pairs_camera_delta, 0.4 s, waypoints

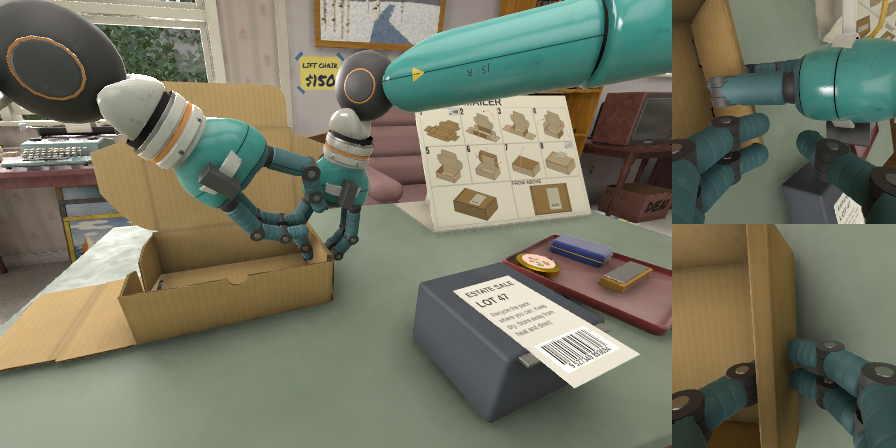R -29 42 435, -27 84 46, 91 7 40, 5, tips 0 -12 144, 12 9 145, -12 10 146. L -36 -14 349, 63 39 67, 71 -64 -30, 18, tips 0 17 145, 12 -18 147, -12 -18 147. Base. Camera 250, 0 -92 -39

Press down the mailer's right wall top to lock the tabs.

R: position x=+1 y=+4 z=+1 rotation rx=-0.2 ry=+0.1 rz=-0.2 grip=-5 thumb thumb_x=+0 thumb_y=+13 thumb_z=-6 index index_x=+0 index_y=-6 index_z=-2 middle middle_x=+0 middle_y=-6 middle_z=-2 | L: position x=+11 y=+10 z=+10 rotation rx=+0.1 ry=+0.7 rz=-0.3 grip=-15 thumb thumb_x=+0 thumb_y=-8 thumb_z=+0 index index_x=+0 index_y=+8 index_z=+0 middle middle_x=+0 middle_y=+8 middle_z=+0
